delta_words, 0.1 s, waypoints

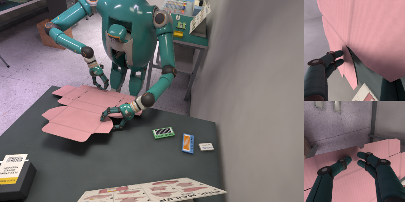R -229 757 894, 37 90 -23, 89 -42 -21, 13, tips 0 -15 145, 12 15 147, -12 14 147. L -139 710 567, -82 47 -33, 54 81 -20, 52, tips 0 35 146, 12 -34 147, -12 -34 147. Base. Camera 1558, 8 68 73, 99 -12 0

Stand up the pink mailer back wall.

R right 0 open 2t500498501i500500500m500500500 L right 0 close 2t500498500i500503500m500502500 B500500500
